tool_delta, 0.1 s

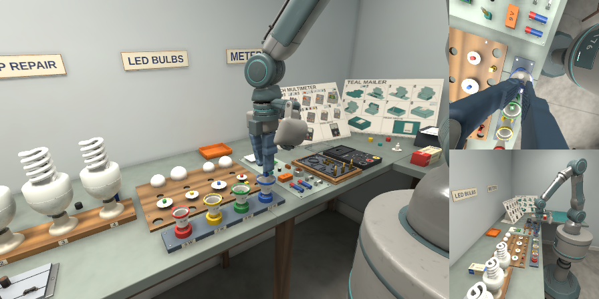R 102 269 537, 3 100 -3, 49 -4 -87, 10. Base. Camera 385, -2 37 93, 100 6 0

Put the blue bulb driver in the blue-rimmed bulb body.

R500499517499498500499 B500500500
